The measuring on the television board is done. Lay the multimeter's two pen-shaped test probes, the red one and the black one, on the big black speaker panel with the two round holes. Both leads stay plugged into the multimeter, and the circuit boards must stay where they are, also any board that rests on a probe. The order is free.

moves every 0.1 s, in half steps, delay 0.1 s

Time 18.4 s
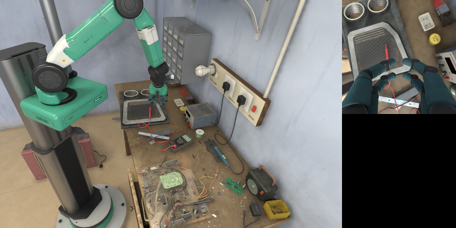C537 R496657493500594535600503493016t518484647i518516647m482516647r482485647e464531459

R568468450487526500500
R571478434492528501500
R572486420496530499500
R576492409498534499500
R573492410498534499500
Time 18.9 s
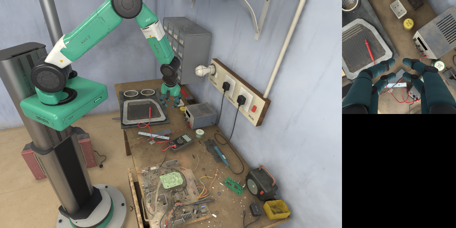C537 R514652476507596529595502469016t518484647i518516647m482516647r482485647e467530449

R573492410498534499500
R572494411498532499500
R570496410498532499500
R567496407497532497500
R558502400497532497500
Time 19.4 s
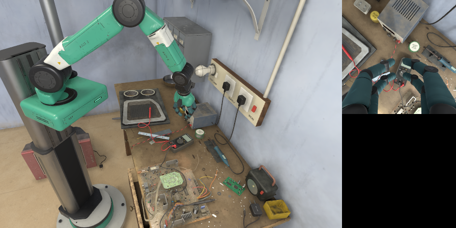C537 R533650450516596524581500441016t518484647i518516647m482516647r482485647e471534436

R546508395497532500500
R537512390497530500500
R534514390498530499500
R534514390498530499500
R535516389498530499500
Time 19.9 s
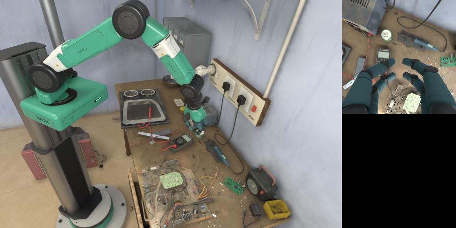C537 R541653426521596518565500424016t518484647i518516647m482516647r482485647e475540422

R535516389498528499500
R533516389498528499500
R527522390500528497500
R520530392501528496500
R510542391504526493500
